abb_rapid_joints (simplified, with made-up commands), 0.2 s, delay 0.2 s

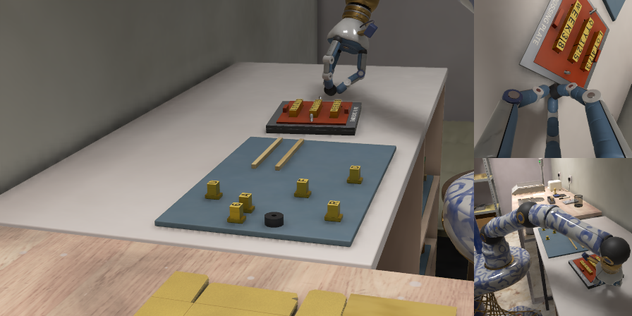R joints 50 58 -5 47 31 93 -64, 497 -371 46, 20 49 -85, 96 6 27, 13, tips 0 -15 145, 14 7 145, -12 6 145. Torso joints 462. Base. Camera 165 1185 395, 32 -90 -31, -94 -33 -3
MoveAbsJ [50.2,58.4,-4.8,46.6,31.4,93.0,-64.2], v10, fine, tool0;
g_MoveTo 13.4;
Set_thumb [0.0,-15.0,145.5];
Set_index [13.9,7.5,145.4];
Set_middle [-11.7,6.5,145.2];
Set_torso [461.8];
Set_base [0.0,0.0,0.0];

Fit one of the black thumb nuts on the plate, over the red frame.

MoveAbsJ [53.6,56.4,-3.8,55.8,36.7,86.0,-62.2], v200, fine, tool0;
g_MoveTo 0.2;
Set_thumb [0.0,-10.0,143.5];
Set_index [6.9,3.5,141.4];
Set_middle [-6.8,5.4,143.2];
Set_base [0.0,0.1,0.0];
